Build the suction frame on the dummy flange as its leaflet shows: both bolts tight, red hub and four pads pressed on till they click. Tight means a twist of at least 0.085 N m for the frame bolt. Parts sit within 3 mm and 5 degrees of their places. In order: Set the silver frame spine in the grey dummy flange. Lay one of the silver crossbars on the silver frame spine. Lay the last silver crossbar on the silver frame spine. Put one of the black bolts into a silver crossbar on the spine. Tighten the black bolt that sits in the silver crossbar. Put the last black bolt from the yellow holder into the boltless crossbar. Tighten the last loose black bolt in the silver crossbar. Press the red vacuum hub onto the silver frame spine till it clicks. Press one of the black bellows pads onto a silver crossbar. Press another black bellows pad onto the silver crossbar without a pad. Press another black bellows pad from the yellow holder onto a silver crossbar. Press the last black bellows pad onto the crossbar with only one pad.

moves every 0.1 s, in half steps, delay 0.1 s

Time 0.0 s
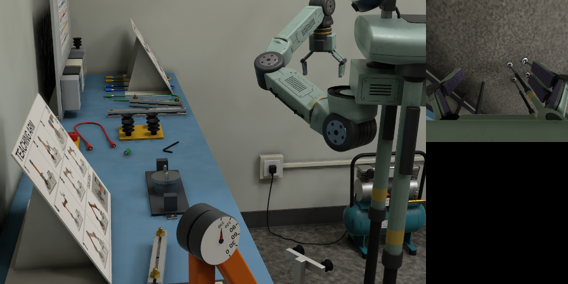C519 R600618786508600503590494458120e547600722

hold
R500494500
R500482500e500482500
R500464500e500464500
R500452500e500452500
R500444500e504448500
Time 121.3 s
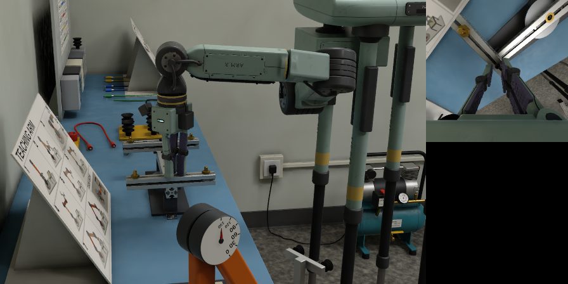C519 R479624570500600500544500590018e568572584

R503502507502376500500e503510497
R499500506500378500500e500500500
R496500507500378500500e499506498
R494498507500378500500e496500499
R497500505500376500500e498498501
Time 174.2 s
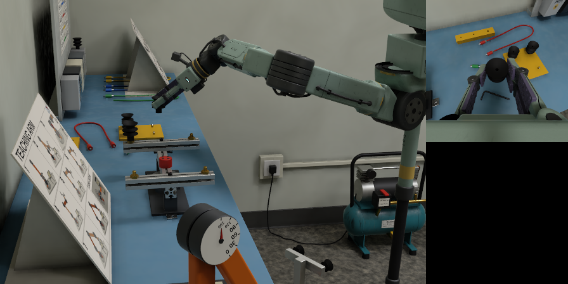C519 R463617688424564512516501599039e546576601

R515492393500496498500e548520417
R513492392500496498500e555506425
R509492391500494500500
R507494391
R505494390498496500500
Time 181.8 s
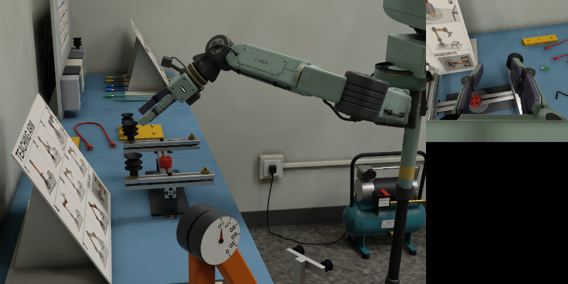C519 R460608621423564501502501600056e578581565

R488508612500502500500
R484510611500504500500
R480508610e438488561
R478508612e436488571
R475508607500502500500
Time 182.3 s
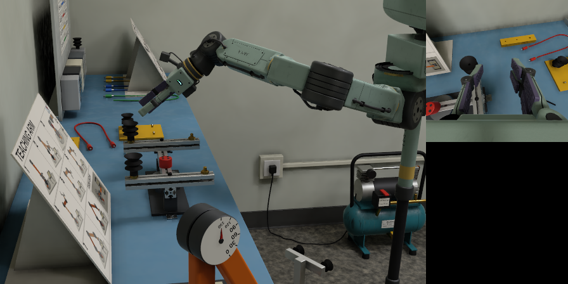C519 R457610650423564503504500600056e561578579

R470508608
R467508605500504500500
R465508605
R463508604
R463508604502502500500
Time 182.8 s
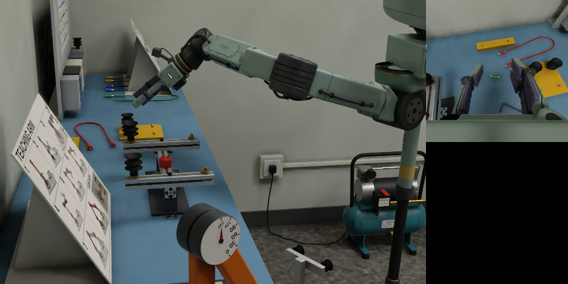C519 R449612677424565504506501600056e546578600

R460512606
R462518600500502502500
R466532591500504502500
R471546579
R479554555502504500500
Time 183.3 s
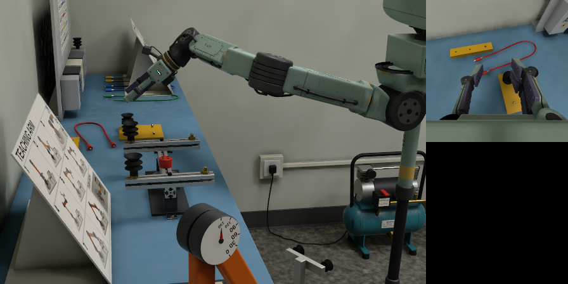C519 R439616704424565505508501600056e536582625

R489552530501504502500
R494542507500504502500
R498530501
R498516500
hold
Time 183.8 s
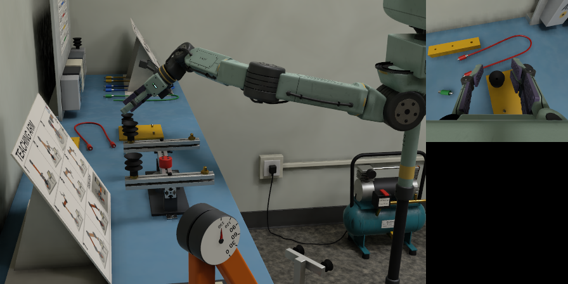C519 R436628712424564508510501599056e534589632

hold
hold
R500522498
R500542498
R500552498
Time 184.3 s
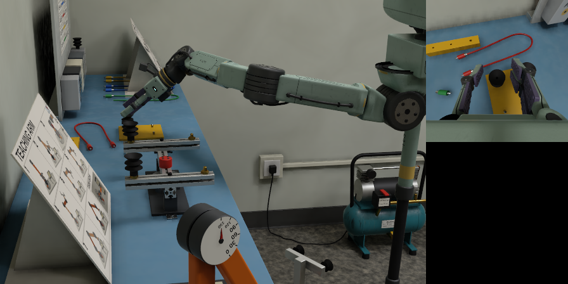C519 R436631711424564508510500599056e534590632

R500544500
R502536500
R502528500
R500518500
R500514500
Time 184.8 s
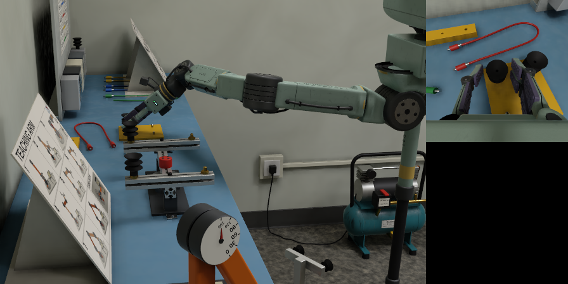C519 R437641711424564508510501599056e533595631

hold
R500504500
hold
R500500498500500500472
hold
hold
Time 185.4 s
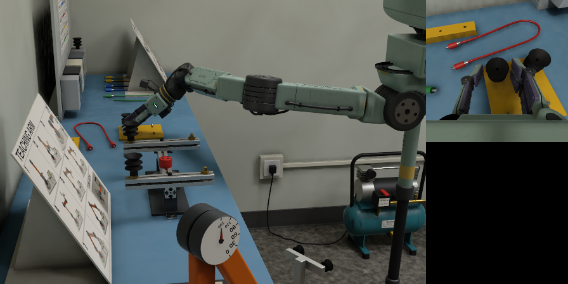C519 R437642711424564508510500599055e533596631

hold
hold
hold
hold
hold
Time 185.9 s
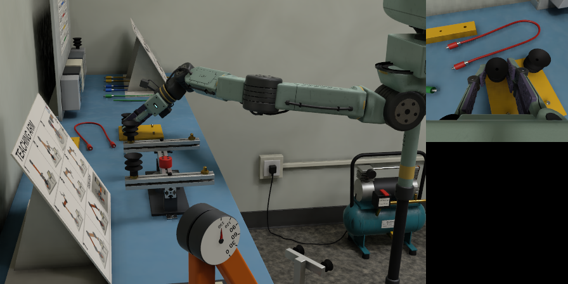C519 R437642711424564508510500599039e533596631

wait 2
R500488500
R500472500
R500454500e504472501
R500446500e503470503
R500448500e503472505
R500458500
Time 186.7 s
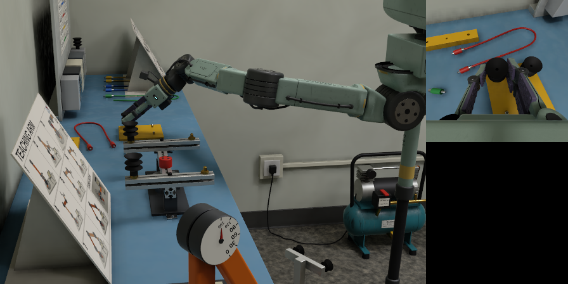C519 R437634711424564508510500599039e533592631

R500474500
hold
hold
hold
R525490465
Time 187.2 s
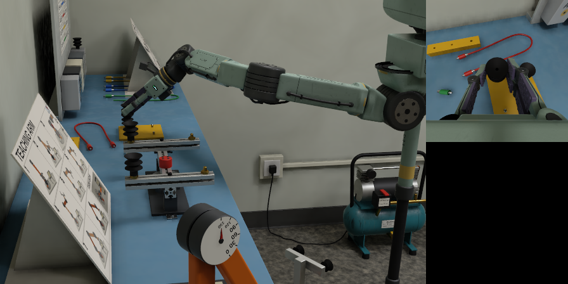C519 R437628711424564508510500599039e534589632

R550480430
R561474408
R561478410
R561478410
R560478411
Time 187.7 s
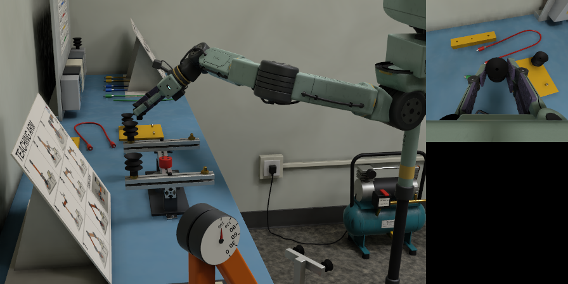C519 R449623693423564508511500599039e539584611

R562478412e554472410
R562478410e562470410
R562478410
R562476410
R563478408
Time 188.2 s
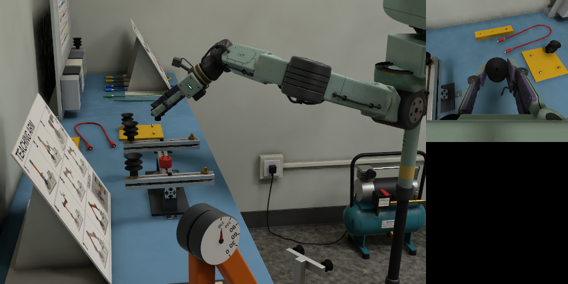C519 R465617670423564508511500599039e553577588

R561478410
R561480410
R562480412
R559484417
R550492428
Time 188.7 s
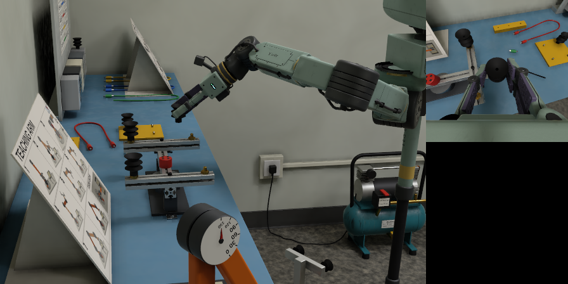C519 R481612647423564508511500599039e575576568

R538504445
R526510461e547506476
R514514477
R507514487
R503514495
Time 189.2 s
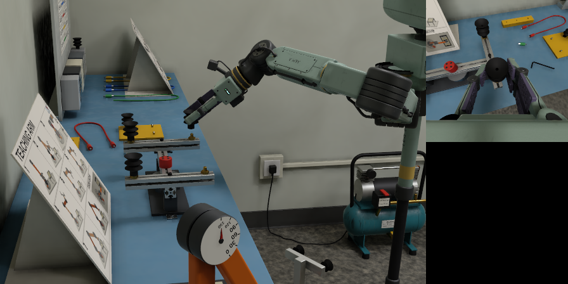C519 R489613636424564508511500599039e589578559

R500510498
hold
R500502500
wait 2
R502500500
R501502502
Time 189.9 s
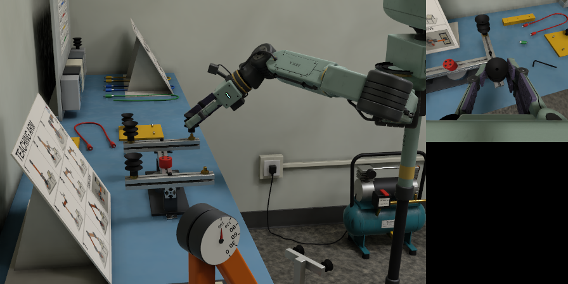C519 R489615636424564508510500599039e590579559

R501504502
hold
R500506500
R500508500
R500510500
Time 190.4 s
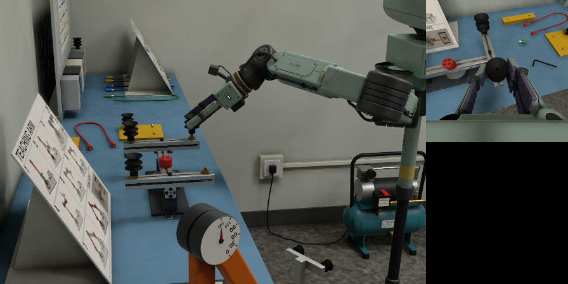C519 R489616636424564508510500599039e589580559

R500510500
R500508500
hold
hold
R500508500
R500516500
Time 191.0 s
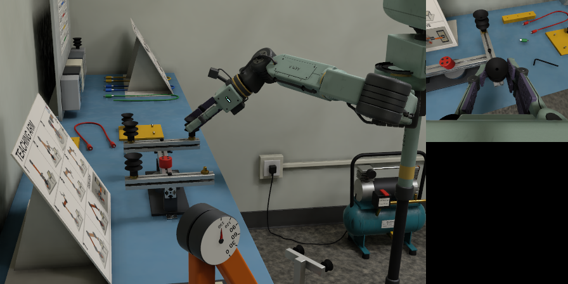C519 R489618636424564508510500599039e589581559

R500516500
hold
R498502500
R498496500
R498492500
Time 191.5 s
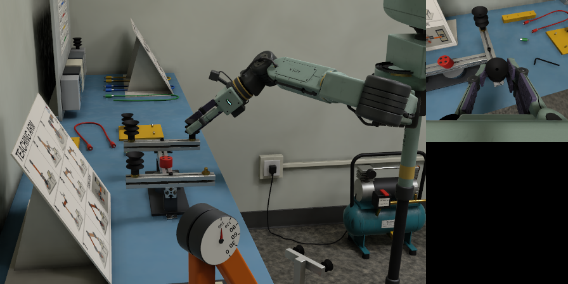C519 R489619636423564508510501599039e589582558

R500490500
R500490500
hold
hold
hold
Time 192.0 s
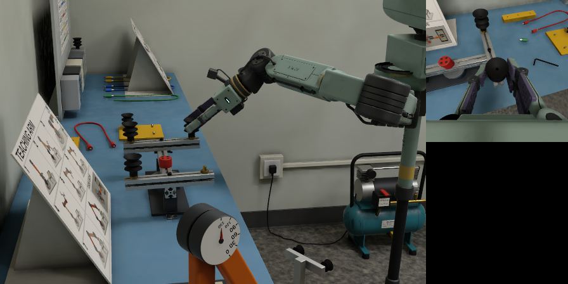C519 R489618636424565508510500599039e589581559

R502500500
R502502500500500502517
R502502500
R502502500
hold
hold
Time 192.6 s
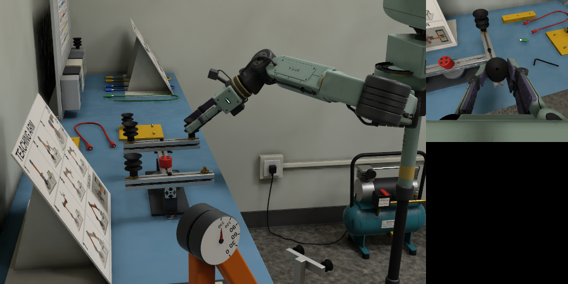C519 R489619636424564508511500599039e589582558

hold
hold
hold
hold
hold
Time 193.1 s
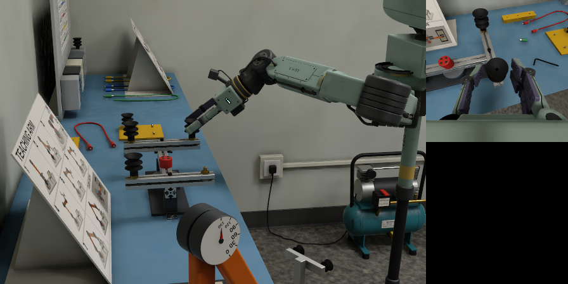C519 R489619636424564508511500599056e589582558

R500464500
R497432505
R483430527
R468450556e437478539
R454480580e406502550
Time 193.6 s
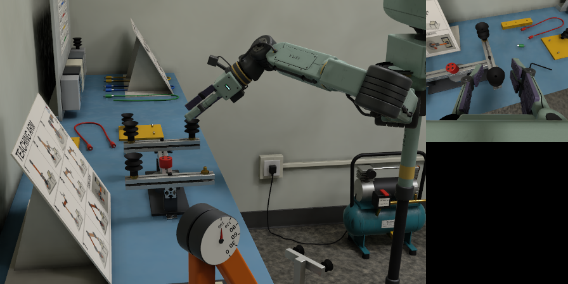C519 R488608638424564508510500599056e588577561

R448504590
R445518592
R446518590
R447518592
R447518592
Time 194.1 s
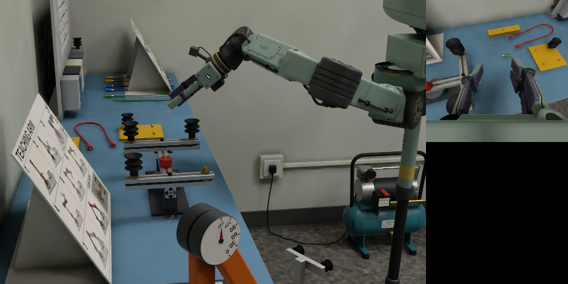C519 R475608660424565508510500599056e565576576

R448518590
R446518590
R445518592
R445518592
R447518592
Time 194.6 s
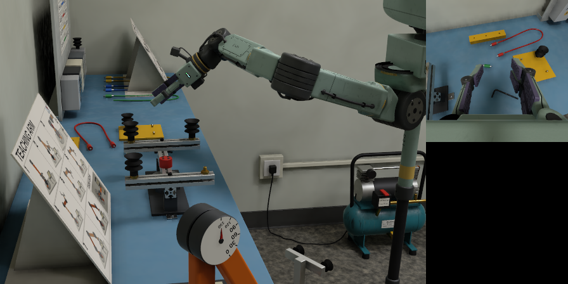C519 R461613684424565508510500599056e547577598

R448520590
R448518590
R446518590
R446520590
R446520588
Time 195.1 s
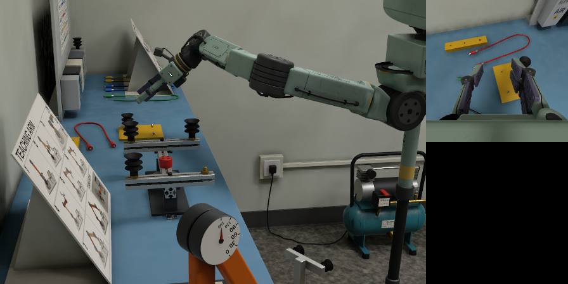C519 R447618708424565508510500599056e536583624

R449524586
R455526578
R466530558
R474530541
R485526519
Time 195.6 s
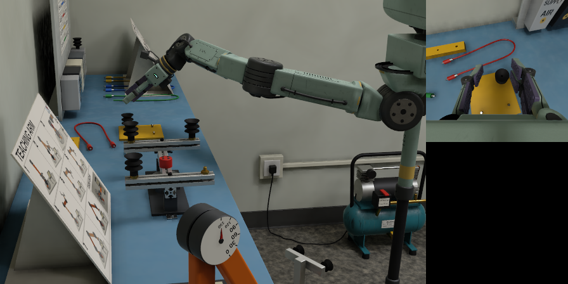C519 R435624729424565508510500599056e534590650

R492522508
R496514499
hold
hold
R500500500
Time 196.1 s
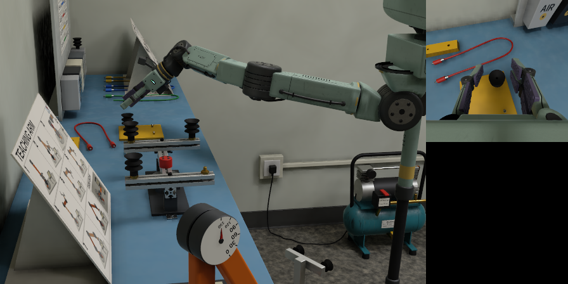C519 R433628731424564508510500599056e534593654

R500504500
R500520500
R500540500
R498548500
R498544500
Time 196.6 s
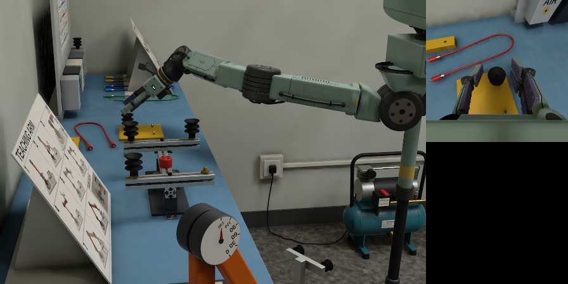C519 R433634731424564508511500599056e534595654

R500536500
R502528500
R500518498
R500514498
hold
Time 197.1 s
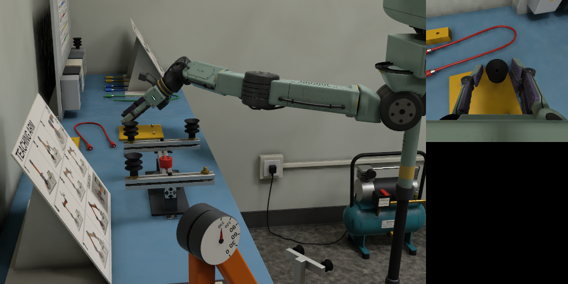C519 R433641731424564508510500599056e533599653

hold
hold
R500500500500500500472
hold
hold
hold
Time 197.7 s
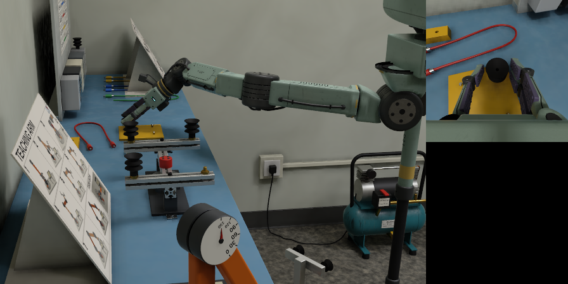C519 R433642731424564508510500599049e533599653

hold
hold
hold
hold
R500486500
R500472500
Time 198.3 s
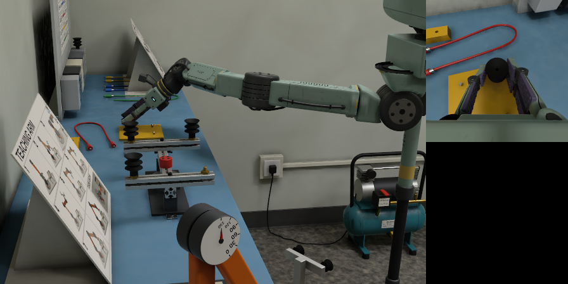C519 R433642731424564508511500599039e533599653

R500454500
R500446500
R500448502
R500458500
R500476500
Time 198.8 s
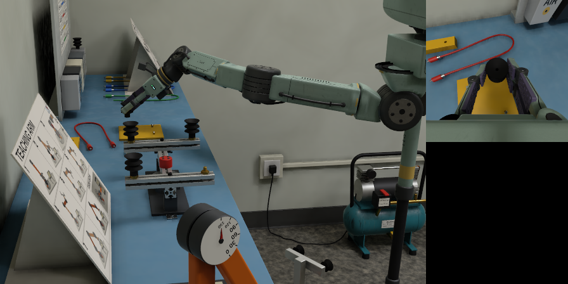C519 R433631731424564508511500599039e534594654

hold
hold
hold
R500500500
R503494497
R517468479
